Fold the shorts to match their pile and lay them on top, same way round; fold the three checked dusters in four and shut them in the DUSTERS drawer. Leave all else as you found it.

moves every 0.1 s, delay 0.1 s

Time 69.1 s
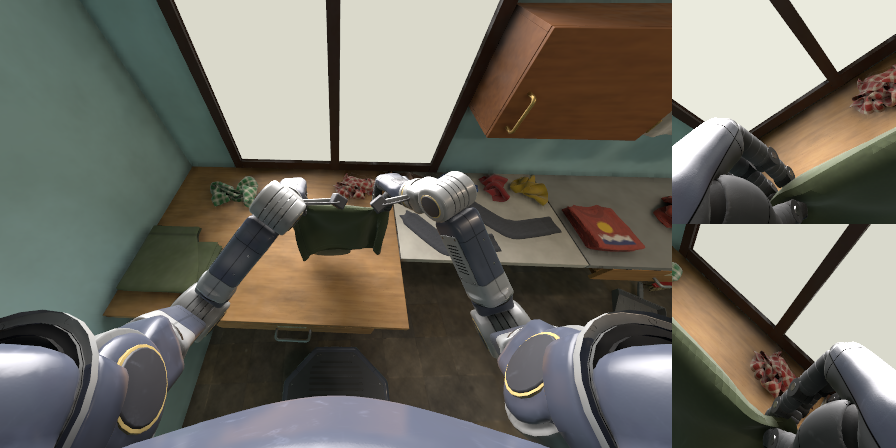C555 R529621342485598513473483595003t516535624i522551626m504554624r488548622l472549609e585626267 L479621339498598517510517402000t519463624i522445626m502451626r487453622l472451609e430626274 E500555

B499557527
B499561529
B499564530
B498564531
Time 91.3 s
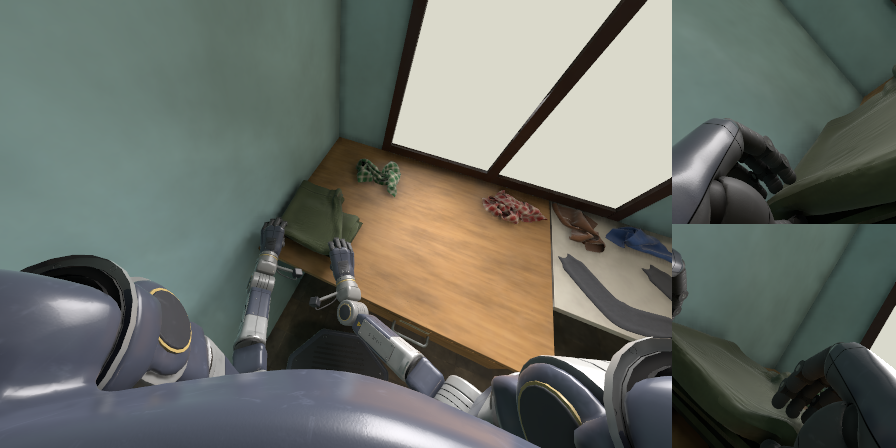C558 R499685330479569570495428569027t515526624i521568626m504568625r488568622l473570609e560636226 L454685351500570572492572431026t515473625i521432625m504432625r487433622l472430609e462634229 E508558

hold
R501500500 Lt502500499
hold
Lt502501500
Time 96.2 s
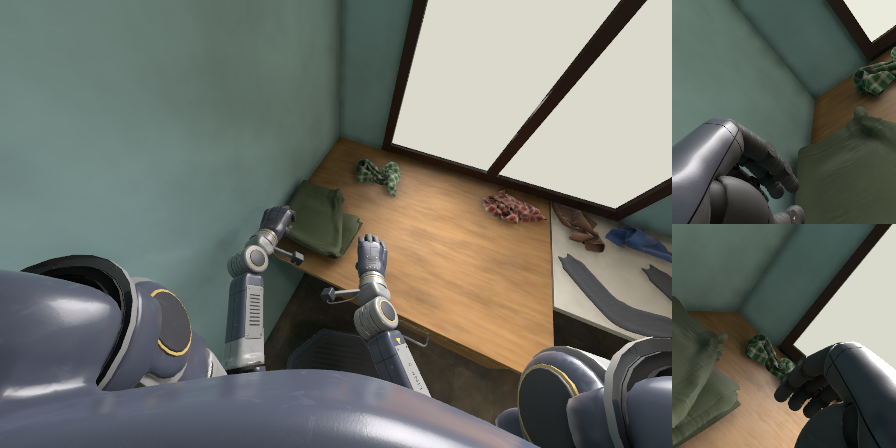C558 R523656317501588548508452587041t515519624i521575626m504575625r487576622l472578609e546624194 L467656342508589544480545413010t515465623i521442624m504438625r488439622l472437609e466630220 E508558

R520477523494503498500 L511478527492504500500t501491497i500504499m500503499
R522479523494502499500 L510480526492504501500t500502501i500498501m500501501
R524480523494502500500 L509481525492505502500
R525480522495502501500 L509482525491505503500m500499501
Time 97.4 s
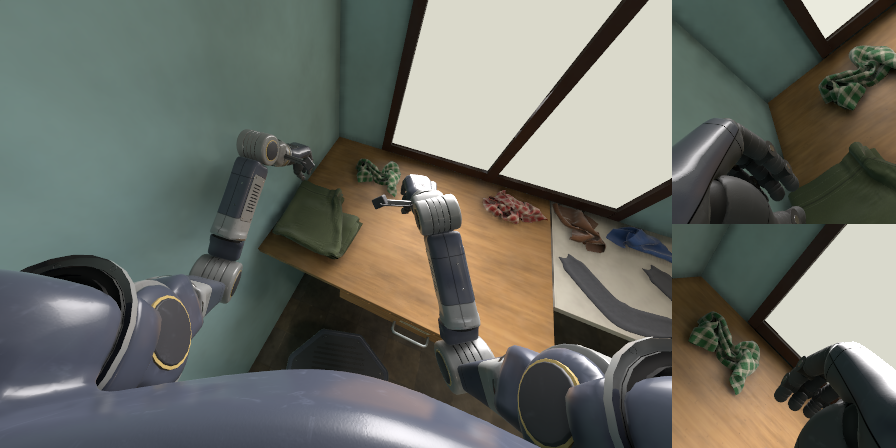C558 R552632345504597526515474595041t515519624i521575626m504575625r487576622l472578609e567635245 L478634373503600508460509409012t515467625i521439626m504439625r488439622l472437609e437625283 E508558

hold
hold
hold
hold
hold
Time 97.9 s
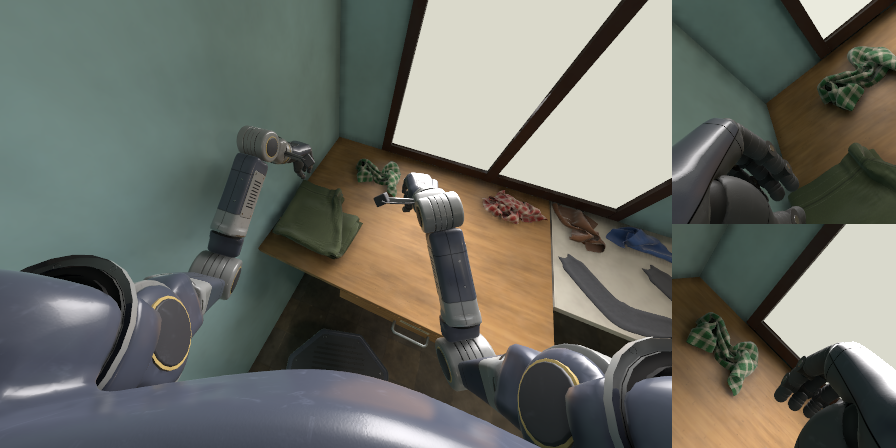C558 R552631345504596526515474595041t515519624i521575626m504575625r487576622l472578609e568635247 L478634374504600508459508409012t515467625i521439626m504439625r488439622l472437609e437624285 E508558

L500500499
hold
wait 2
R500502499 L500502499
R500508499e501508502 L500508499e497507501
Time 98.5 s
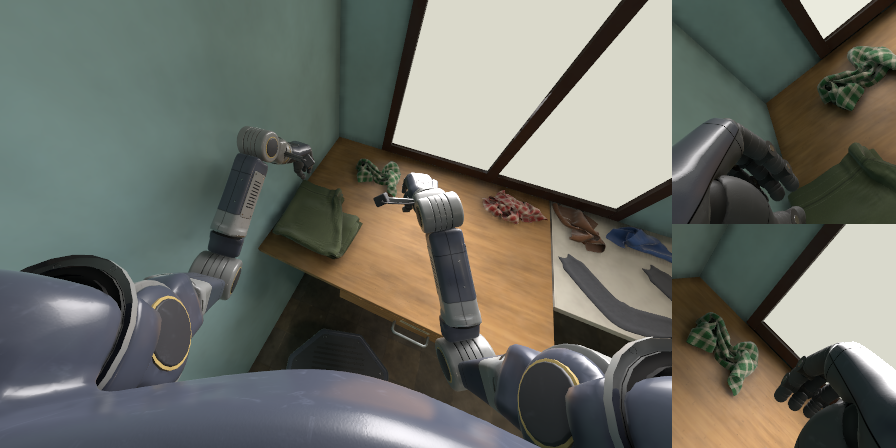C558 R552631345504596526515474595041t515519624i521575626m504575625r487576622l472578609e568635247 L478634374504600508459508409012t515467625i521439626m504439625r488439622l472437609e437624285 E508558

R501515499e502516503 L500515499e497515501
R501521499e501520501 L500520499e499520500
R500525499e499521498 L500524499e501522498
R499525499e499521498 L500524499e501522498
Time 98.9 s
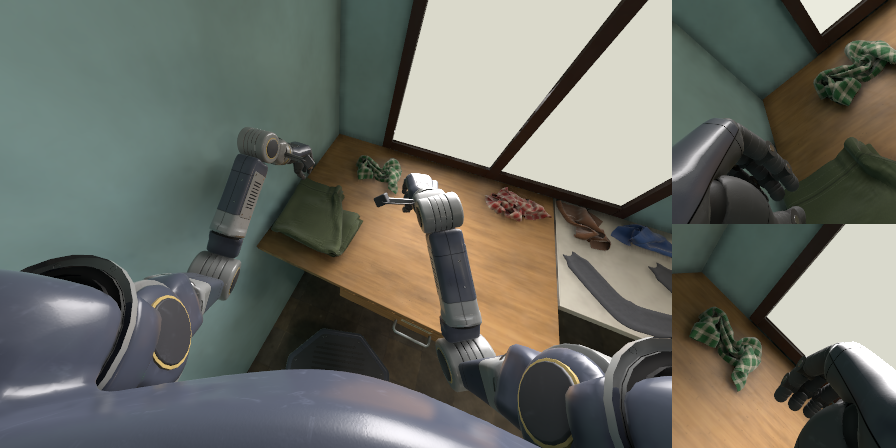C558 R553632345504596526515474595041t515519624i521575626m504575625r487576622l472578609e568635246 L478635374504600508459508409012t515467625i521439626m504439625r488439622l472437609e437624285 E508558

R500520499500500500500e500520501 L500520499e500520500
R500518498e500519502 L500518499e500519501
R500518499e501519502 L500518499e500519501
R500519499e501519502 L500519499e500519501
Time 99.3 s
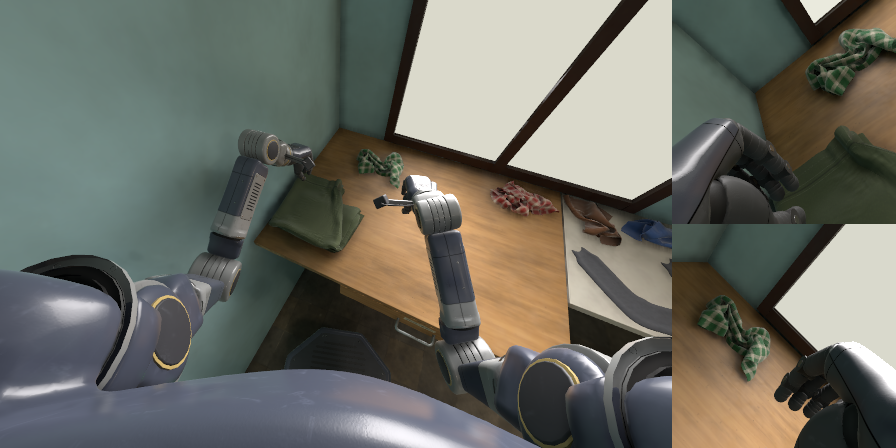C558 R552633345504597526515474595041t515519624i521575626m504575625r487576622l472578609e567635246 L478636374504600508459508409012t515467625i521439626m504439625r488439622l472437609e437624284 E508558

R500518499e500520502 L500519499e500520501
R500519499e500520502 L500519499e500520500
R500519499e501520502 L500518498e500519501
R501515499e502519505 L500514498e499518503
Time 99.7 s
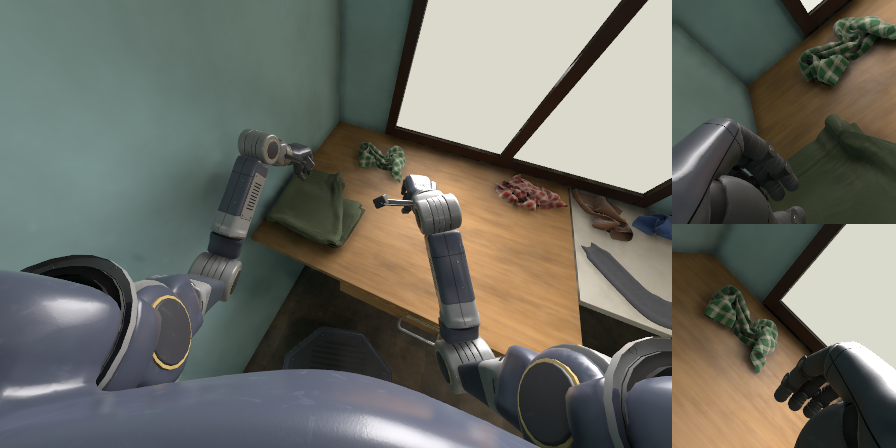C558 R552633345504597526515474595041t515519624i521575626m504575625r487576622l472578609e567635246 L477636374504600508459508409012t515467625i521439626m504439625r488439622l472437609e437624285 E508558

R500507499e503513506 L500508499e499512504
hold
hold
hold
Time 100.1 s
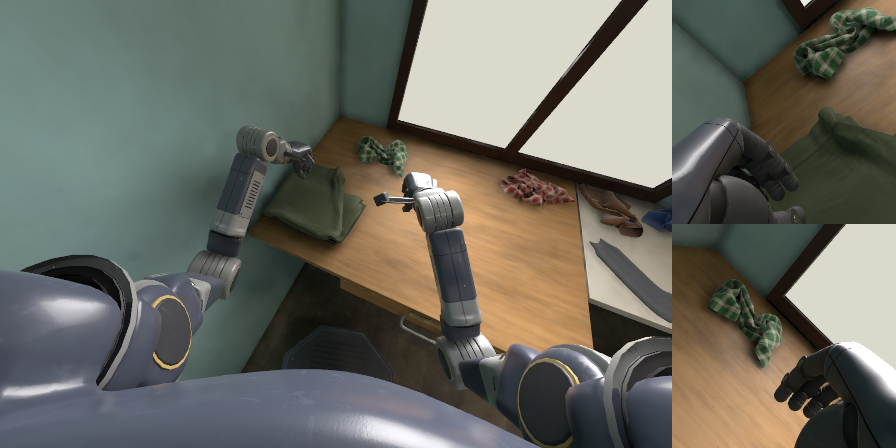C558 R552631345504597526515474595041t515519624i521575626m504575625r487576622l472578609e568634247 L477634374504600508459508409012t515467625i521439626m504439625r488439622l472437609e436623285 E508558

hold
hold
B503497499
B512489497
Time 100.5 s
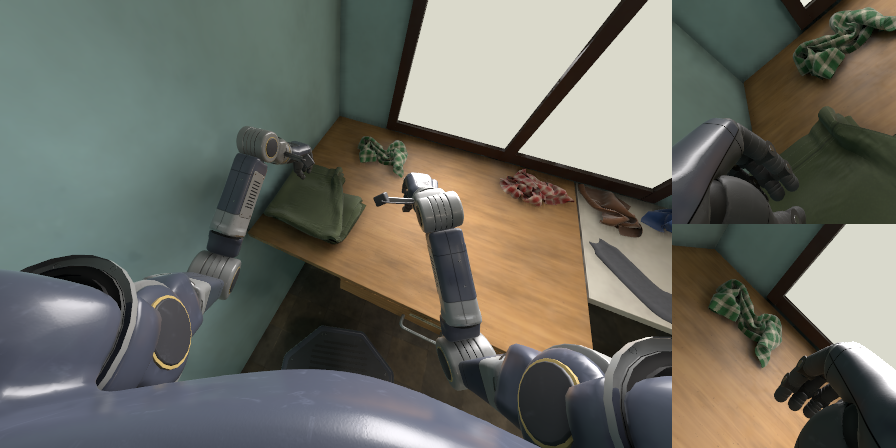C558 R552631345504597526515474595041t515519624i521575626m504575625r487576622l472578609e568634247 L477634374504600508459508409012t515467625i521439626m504439625r488439622l472437609e436624285 E508558

R502501500 B524478495
B533471493
L506501503 B535468492
B531471493
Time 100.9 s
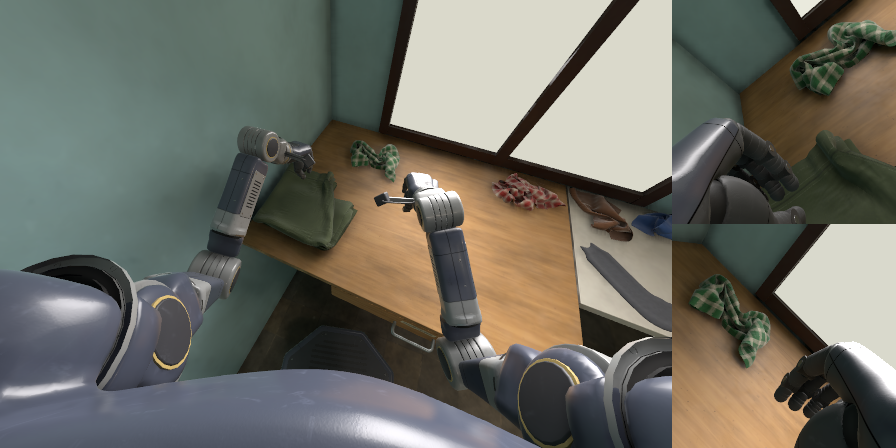C558 R553631346505596526515473595041t515519624i521575626m504575625r487576622l472578609e569635248 L478634374504600508459509409012t515467625i521439626m504439625r488439622l472437609e438624287 E508558

B523480495
B511491498
hold
hold
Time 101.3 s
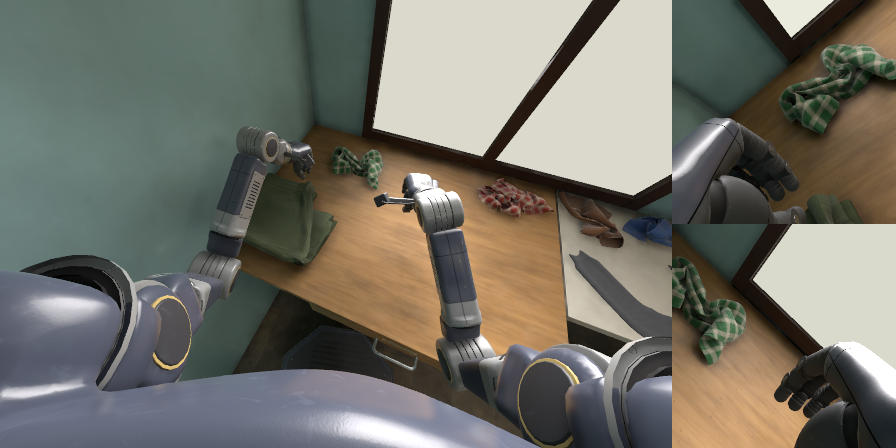C559 R552632344504597525515474595041t515519624i521575626m504575625r487576622l472578609e566634245 L477634373503600507459508409012t515467625i521439626m504439625r488439622l472437609e434624284 E508558

hold
hold
hold
hold
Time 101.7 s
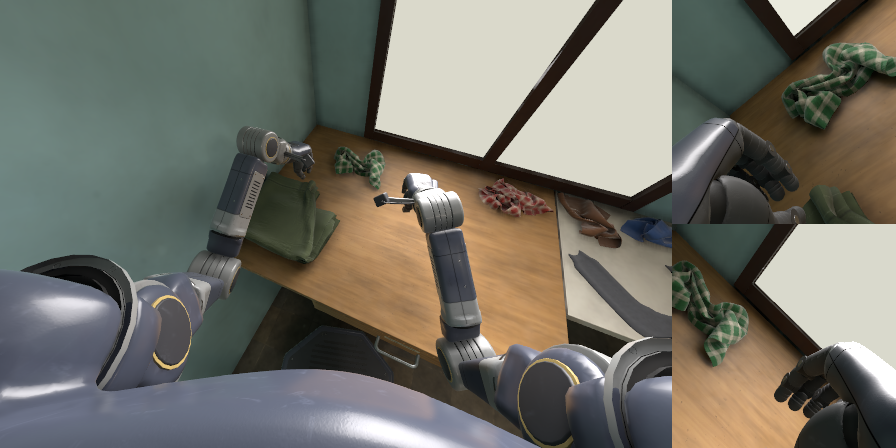C558 R553631345504596526515474595041t515519624i521575626m504575625r487576622l472578609e568635247 L478634374504600508459508409012t515467625i521439626m504439625r488439622l472437609e437624286 E508558

hold
hold
hold
R499502504499499500500t500501500i500499500m500498500r500499500l500499500 L499502500
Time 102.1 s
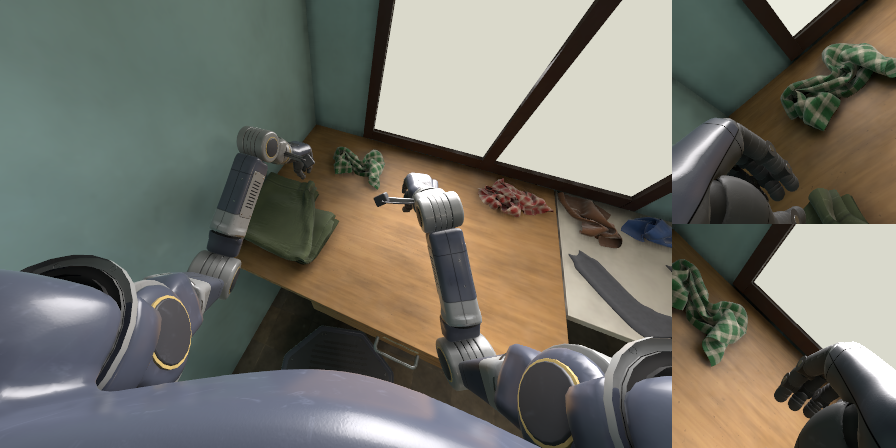C558 R552631345504597526515474595041t515519624i521575626m504575625r487576622l472578609e568635247 L478634374504600508459508409012t515467625i521439626m504439625r488439622l472437609e437624285 E508558

R497504510498498500500t500504500i500497500m500499500 L497504502499500500500
R496507516497497500500t500501500i500499500m500498500 L494507503499500501500
R494509521496495501500r500499500l500499500 L492509503499501501500
R493509522496495501500 L492510503498501501500
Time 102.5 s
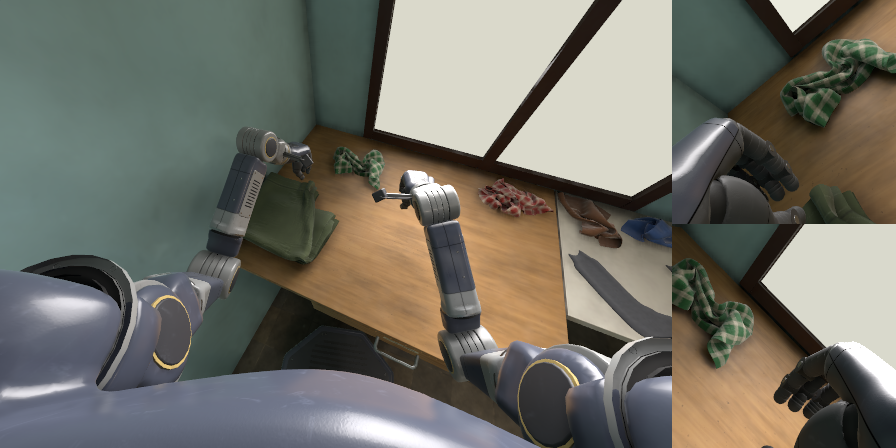C558 R551633350504597523512477596037t515521624i521573626m504574625r488575622l472577609e570633252 L476636375503600507459507409012t515467625i521439626m504439625r488439622l472437609e436623285 E508558

R494509522496495500500 L493509503498500501500
R494509522496495500500 L493509503498501501500
R493509522497496501500 L492510503
R493510522497496501500 L492510504499500501500
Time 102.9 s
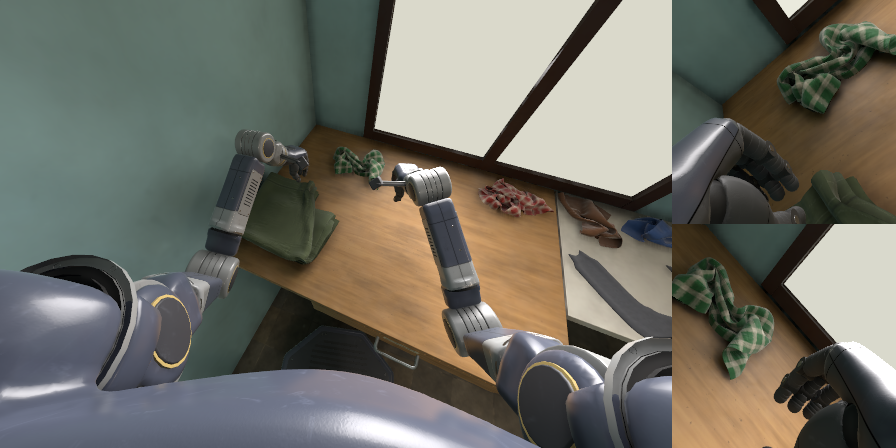C558 R548638360502599516505484599038t515520624i521574626m504573625r488574622l472576609e572629262 L473641376502600503458504409012t515467625i521439626m504439625r488439622l472437609e435623286 E508558

R493510522496495500500 L492510503498500501500
R494509522496495500500 L493509503498501501500
R494509521497495500500 L494509503
R495510521497496500500 L497509501
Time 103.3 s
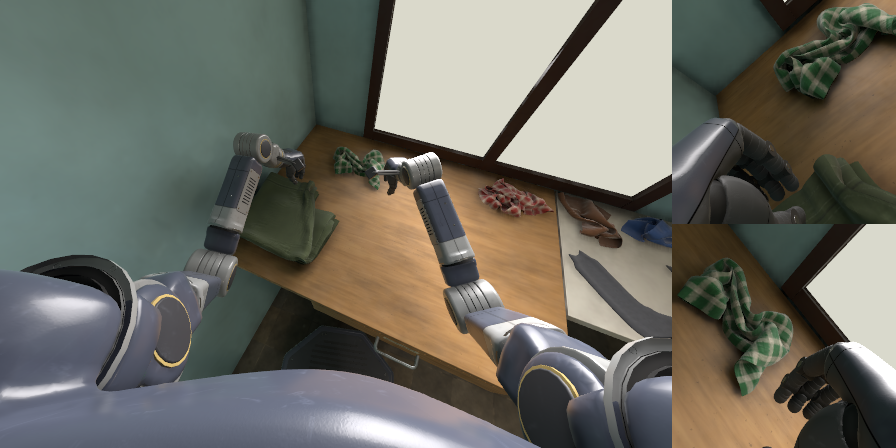C558 R545643370500600510497490599038t515520624i521574626m504573625r488574622l472576609e573624271 L469645378500600501457501410012t515467625i521439626m504439625r488439622l472437609e435622286 E508558

R496511521497497500500 L500509498
R496511522498497500500 L502509498
R496511522498497500500 L502509498
R496511521498497500500 L502509498
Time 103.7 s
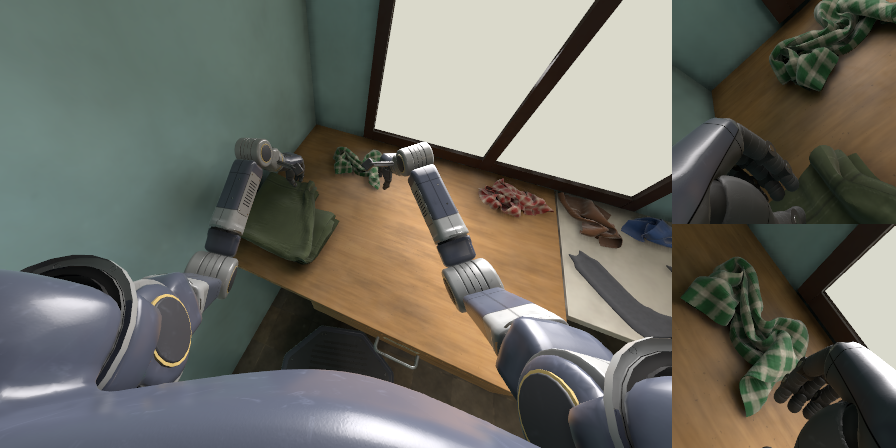C558 R542648380500600505492495600038t515520624i521574626m504573625r488574622l472576609e572618280 L469650378500600500457501410012t515467625i521439626m504439625r488439622l472437609e435623285 E508558

R497511520498497500500 L502508498
R498509517498498500500 L502506499
R498505512499499500500 L501505499
R498502505
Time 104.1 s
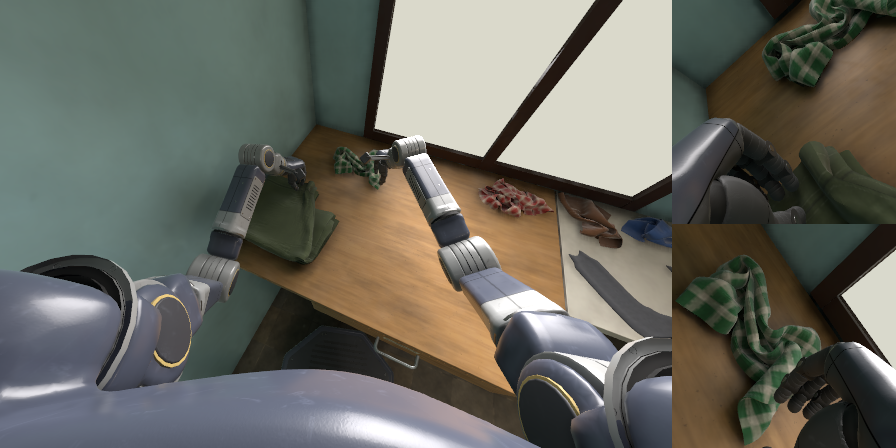C558 R541653389500600500488500599038t515520624i521574626m504573625r488574622l472576609e569610288 L469653378500600501457501410012t515467625i521439626m504439625r488439622l472437609e436624283 E508558

R500500500
R501499498500500500500
hold
hold
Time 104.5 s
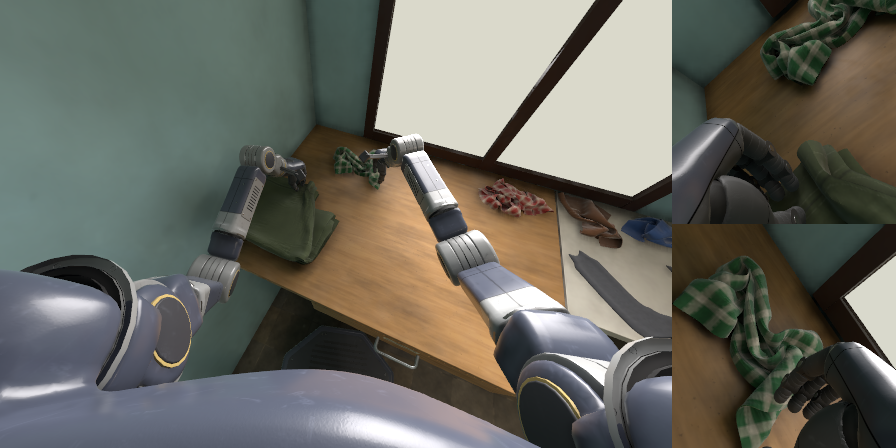C558 R540654390500600500487500599038t515520624i521574626m504573625r488574622l472576609e568609290 L469654378500600500457501410012t515467625i521439626m504439625r488439622l472437609e436625283 E508558

R500500499
hold
L500498498
hold
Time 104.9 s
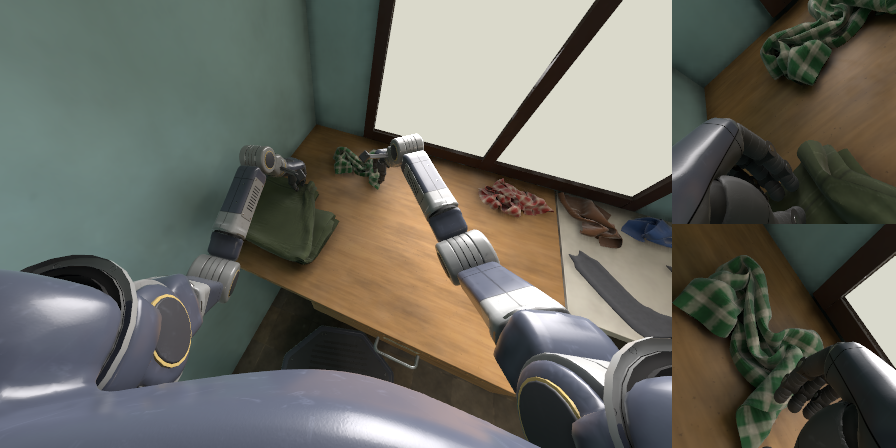C558 R540654390500600500487500599038t515520624i521574626m504573625r488574622l472576609e568609290 L469654378500600500457501410012t515467625i521439626m504439625r488439622l472437609e436624283 E508558

hold
L500500499
hold
L501499499
L503499498
L506500496
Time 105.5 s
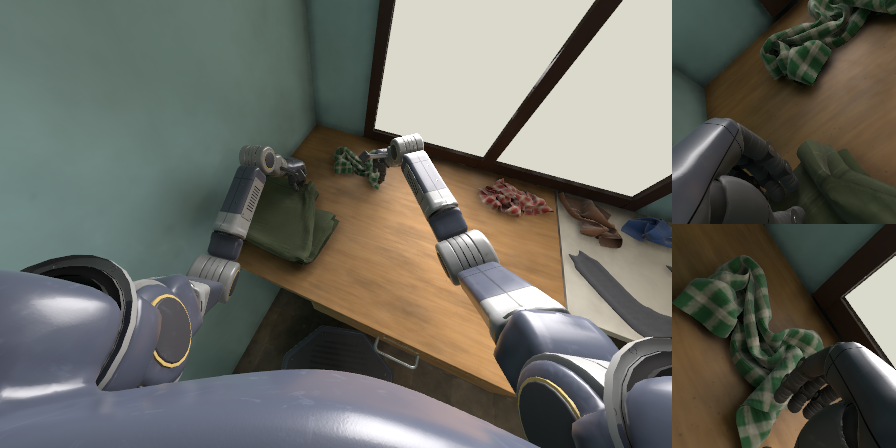C558 R540654390500600500487500599038t515520624i521574626m504573625r488574622l472576609e568609290 L469654378500600500457501410012t515467625i521439626m504439625r488439622l472437609e436625283 E508558

L509500495
L510500495
L511500495
L510500495
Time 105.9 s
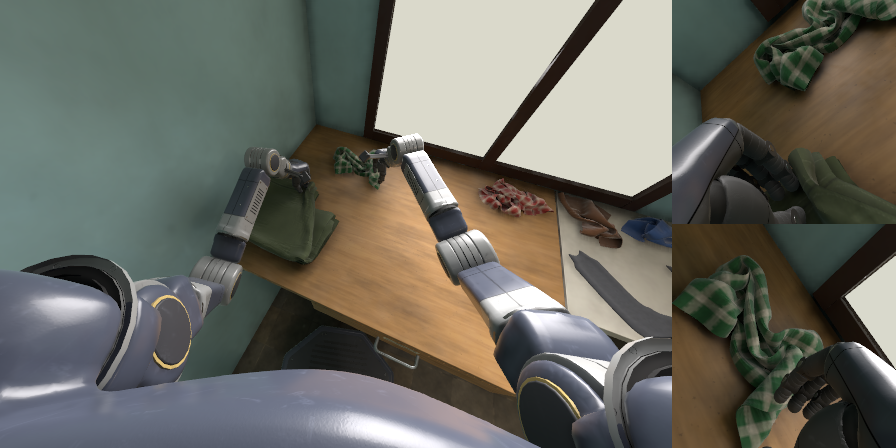C558 R540654390500600500487500599038t515520624i521574626m504573625r488574622l472576609e568609290 L473655376500600500457501410012t515467625i521439626m504439625r488439622l472437609e437625282 E508558

L510500495
L510501495
L510501495
L510502495
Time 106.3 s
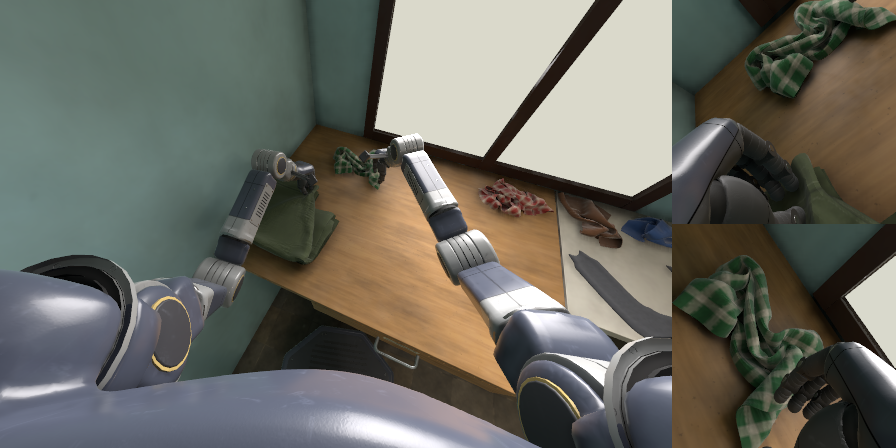C558 R540654390500600500487500599038t515520624i521574626m504573625r488574622l472576609e568609290 L478655374500600500457500410012t515467625i521439626m504439625r488439622l472437609e439626282 E508558

L510503495
L508502495i500501500
L507502496
hold
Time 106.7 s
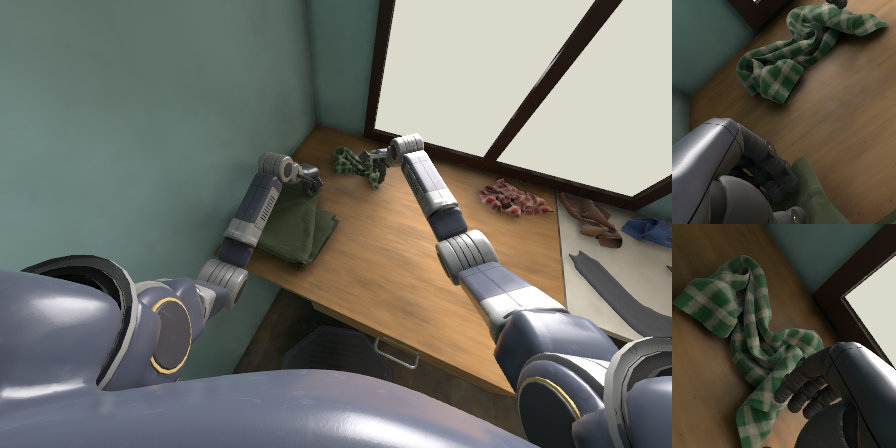C558 R540654390500600500487500599038t515520624i521574626m504573625r488574622l472576609e568609290 L481656373500600501457501410012t515467625i521440625m504439625r488439622l472437609e440627281 E508558

L502501498
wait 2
Lt500500499i500499499
hold
Lt500503500i500496500m500496501r500498500l501497500
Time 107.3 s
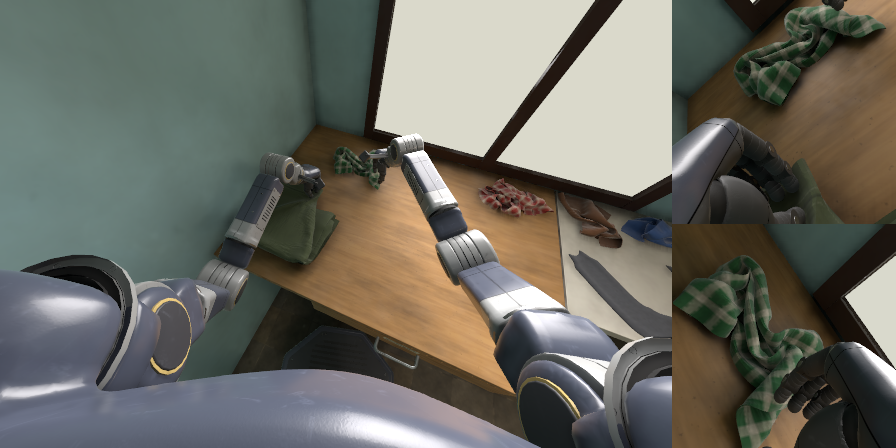C558 R540654391500600500487500599038t515520624i521574626m504573625r488574622l472576609e568609290 L482656373500600501457501410012t515467625i521440625m504440625r488439622l472437609e440627281 E508558

L501497499t501513500i500486500m500486500r500490500l500490500
L501493498t501524500i500476500m500481500r500481500l498481500
L502488499i500478499m500477499l500484500
L501483498t500510500i500491500m500487500
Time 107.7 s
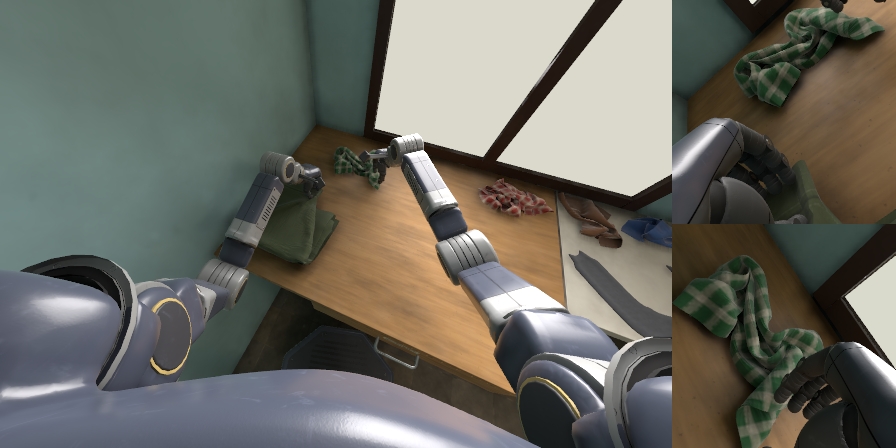C558 R540654391500600500487500599038t515520624i521574626m504573625r488574622l472576609e568609290 L482655372500600500457500410035t515478624i521427625m504429625r487429622l472427610e440627281 E508558

L496477494501502500500t500501500i500501500m500497500
R500499498 L489472490502504499500i500504501
L486471488502504498500t500498500m500503500l500499500e489499498
L486471487503504498500m500502500
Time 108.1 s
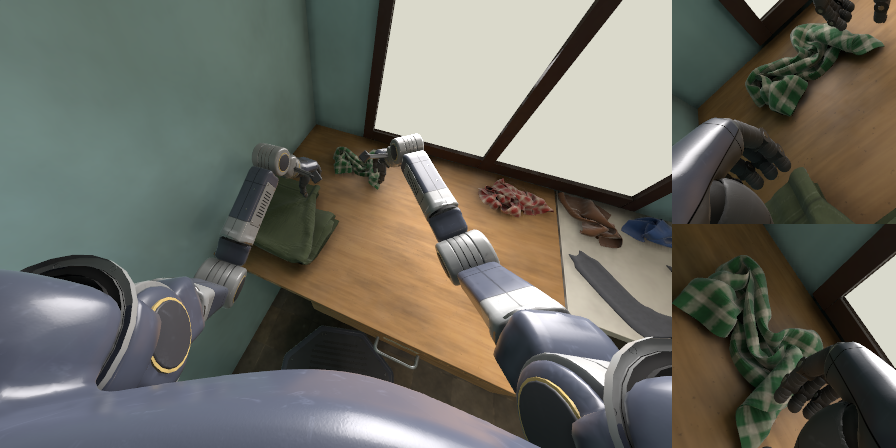C558 R540654390500600500487500599038t515520624i521574626m504573625r488574622l472576609e568609290 L480646370501600502454502411054t515488624i521419625m504418625r487419622l472418609e439626281 E508558

L487471488503505499500
L488472488502505499500
L490476490502503499500
L493483492501502499500
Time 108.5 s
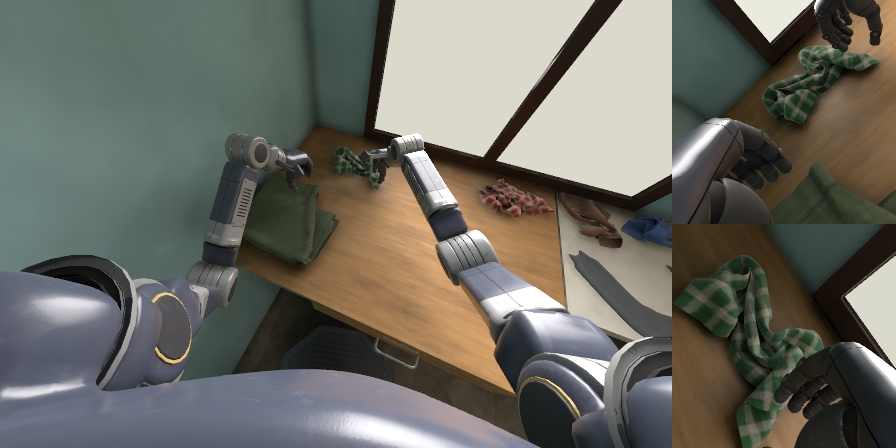C558 R540654390500600500487500599038t515520624i521574626m504573625r488574622l472576609e568609290 L475633365504600506448507415052t515487624i521420625m504420625r487419622l472417609e435626280 E508558

L496491496
L499497498500501500500
L500500499
hold
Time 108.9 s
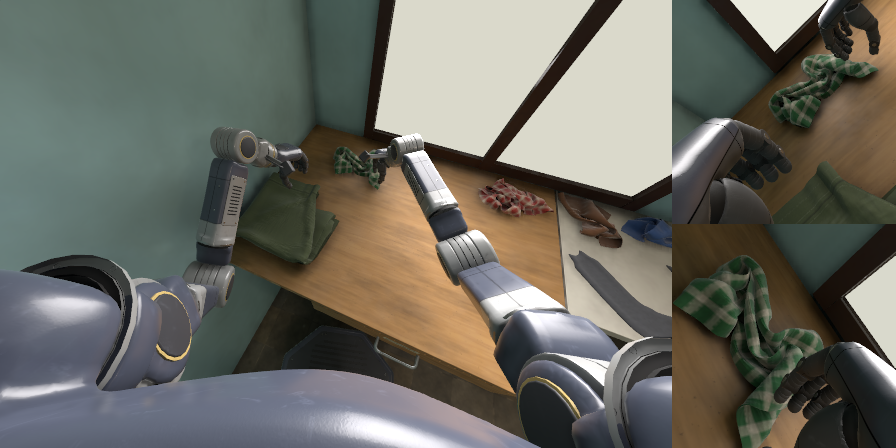C558 R540654390500600500487500599038t515520624i521574626m504573625r488574622l472576609e568609290 L473628363505600508446509416052t515487624i521420625m504420625r487419622l472417609e434625281 E508558

hold
R500502499
R500506499
R500511499
R500514499
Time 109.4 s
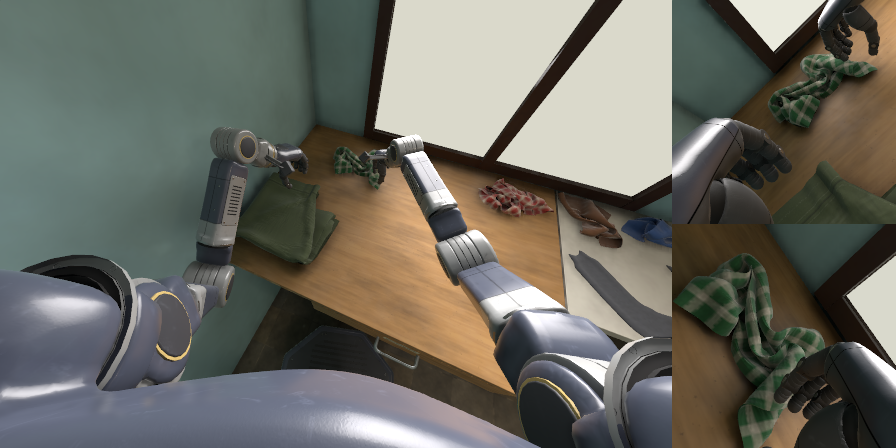C558 R540655390500600500487500599038t515520624i521574626m504573625r488574622l472576609e568609290 L473629363504600507446509416052t515487624i521420625m504420625r487419622l472417609e434625281 E508558

R500515499
R501514499
R501512499
R500509499
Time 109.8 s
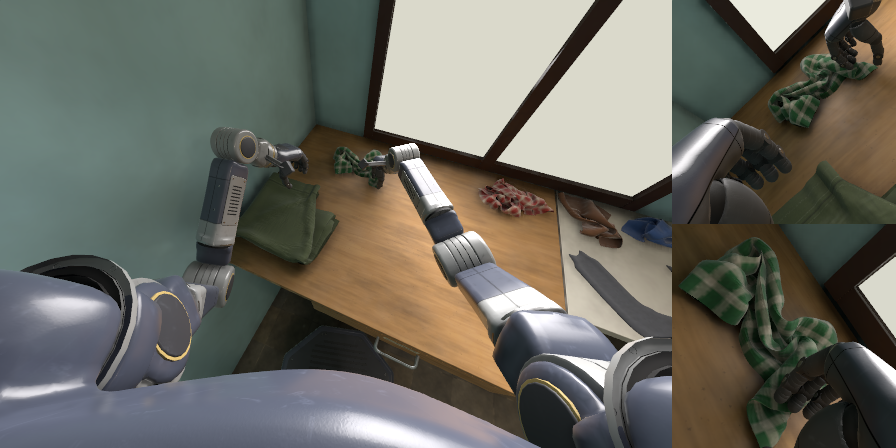C558 R540662391500600500487500599038t515520624i521574626m504573625r488574622l472576609e566610289 L473629363504600507446509416052t515487624i521420625m504420625r487419622l472417609e434625281 E508558

R500506498
R500505498
R500505499
R500506498m500501500
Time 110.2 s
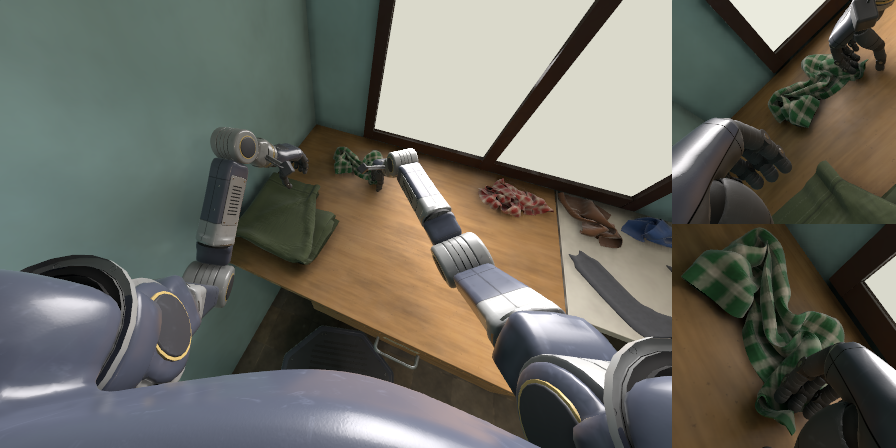C558 R540665391500600500487500599038t515520624i521573625m504573625r488574622l472576609e566610289 L473629363504600507446509416052t515487624i521420625m504420625r487419622l472417609e434625281 E508558

hold
Rm501501501
Ri501502500m501501501
hold
Rt500503500i501498500m500498500r500496500l500497500
Rt500504500m500496500r500495500l500495500
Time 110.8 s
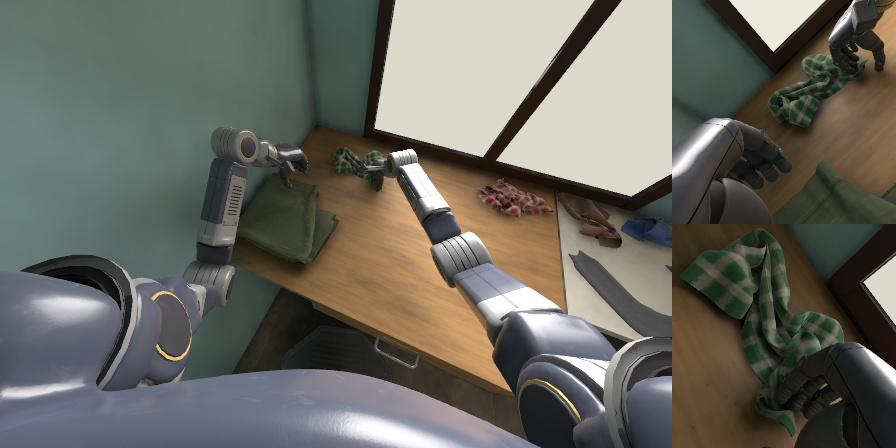C558 R540665391500600501487499599037t515520624i521572625m504573625r488574622l472576609e566610290 L473629364504600507446509416052t515487624i521420625m504420625r487419622l472417609e434625281 E508558

Rt500504500i500497500m500496500r500495500l500495500
Rt500504500i500497500m500496500r500495500l500495500 L500499499
Rt500504500m500496500r500495500l500495500
Rt500504500i500497500m500496500r500495500l500495500
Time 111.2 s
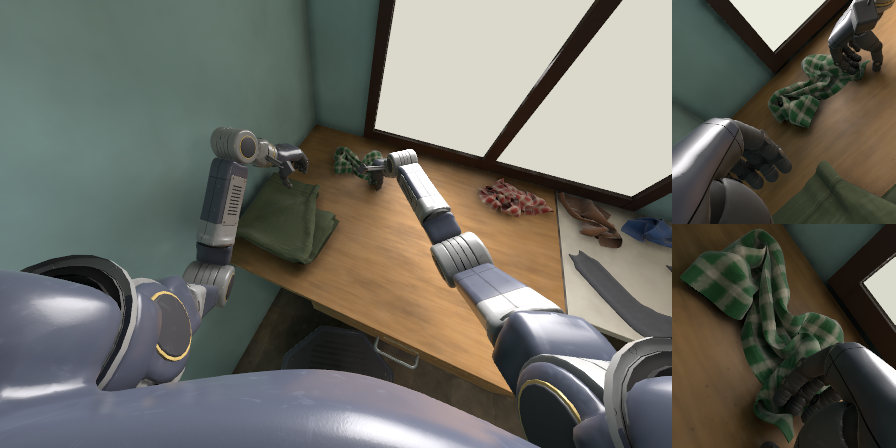C558 R540665392500600501487499599029t515525624i521570625m504569625r488568622l472570609e566610290 L473629364504600507446509416052t515487624i521420625m504420625r487419622l472417609e434625281 E508558

Rt500504500m500496500r500495500l500495500
Rt500504500m500496500r500495500l500495500
Rt500504500i500498501m500496500r500495500l500495500
Rt500504500i500502501m500496500r500494500l500495500
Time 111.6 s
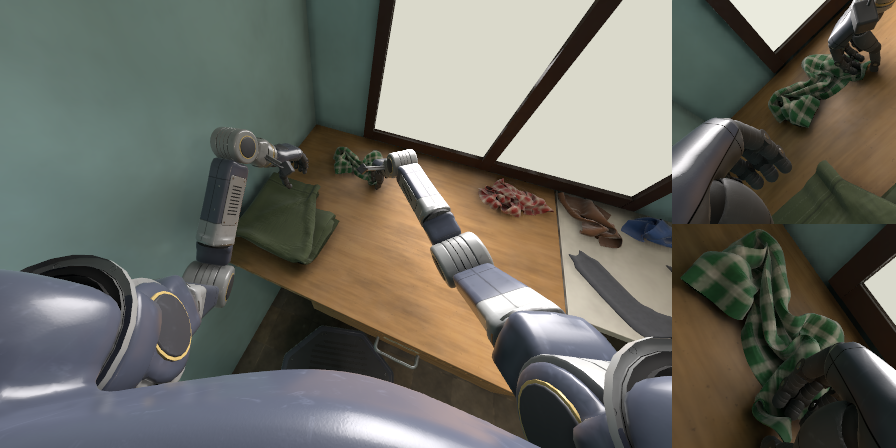C558 R540665391500600501487499599021t515530624i521568625m504565625r488561622l472563609e566610290 L473628364504600507446509416052t515487624i521420625m504420625r487419622l472417609e434625281 E508558

Rt500504500m500496500r500494500l500495500
Rt500504500i500503500m500496500r500494500l500494500
Rt500504500m500495500r500494500l501494500
Rt500504500m500495500r500494500l501494500
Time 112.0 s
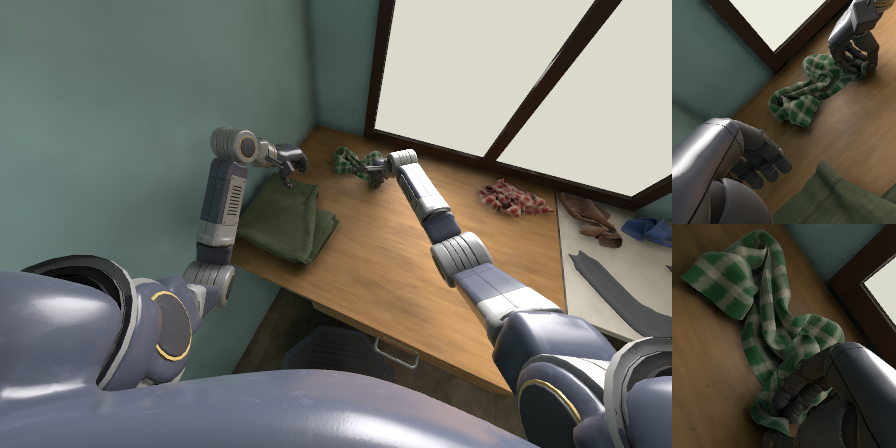C558 R540665391500600501487499599015t515534624i521568625m504561625r488554622l472557609e566610290 L473628364505600507446509416052t515487624i521420625m504420625r487419622l472417609e434625281 E508558

Rt500504500m500495500r500494500l501494500
Rt500504500m500499500l500495500
Rt500504500
Rt500504500
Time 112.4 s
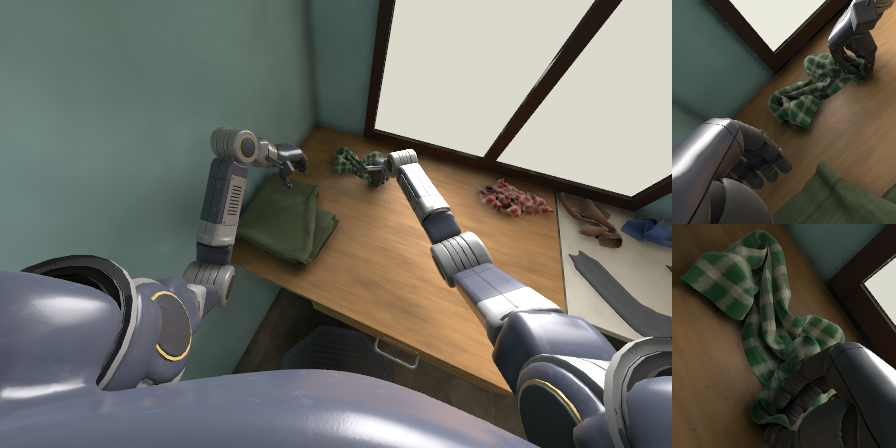C558 R540665392500600501487499599010t515539624i521568625m504560626r487548622l472550610e566610290 L473629364505600507446509416052t515487624i521420625m504420625r487419622l472417609e434625281 E508558

Rt500504500
Rt500505500
Rt500505500
hold
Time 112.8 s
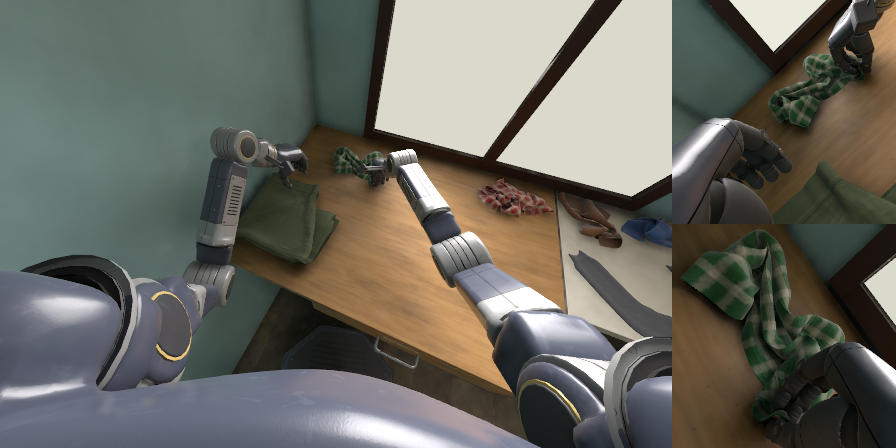C558 R540665391500600501487499599006t515543625i521568625m504560626r487547622l472549609e566610290 L473628364505600507446509416052t515487624i521420625m504420625r487419622l472417609e434625281 E508558

Rt500505498i500499500m500497499r500512500l500509500
Rt502519491i500491498m500493497l500512500
Rt504530483i500484496m500490496
Rt504532480i500483495m500489495
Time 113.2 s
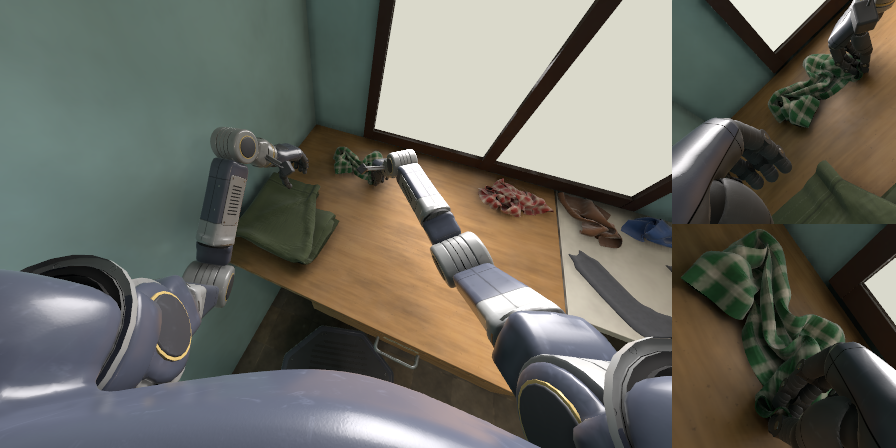C558 R540665391500600501487499599000t516548623i521565624m504560625r487557622l472558609e566610290 L473629364505600507446509416052t515487624i521420625m504420625r487419622l472417609e434625281 E508558

hold
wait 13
R502501497
R502497497
R501491498t503529482
